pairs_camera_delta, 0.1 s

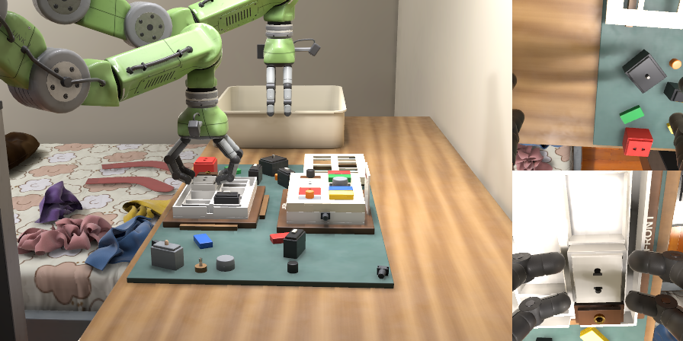R -97 23 1337, 2 96 27, -100 -1 10, 45, tips 18 -31 131, 18 30 130, -18 30 131, -18 -30 131. L 53 -150 1584, 1 96 27, -5 27 -96, 126, tips 18 74 147, 18 -74 147, -18 -74 147, -18 74 147. Base. Camera 430, -2 -96 -27

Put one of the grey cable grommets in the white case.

R: position x=+1 y=-13 z=-6 grip=-1 thumb thumb_x=+0 thumb_y=+0 thumb_z=+0 index index_x=+0 index_y=+0 index_z=+0 middle middle_x=+0 middle_y=+0 middle_z=+0 ring ring_x=+0 ring_y=+1 ring_z=+0 | base forward=+0 left=+0 turn_left=+0.0
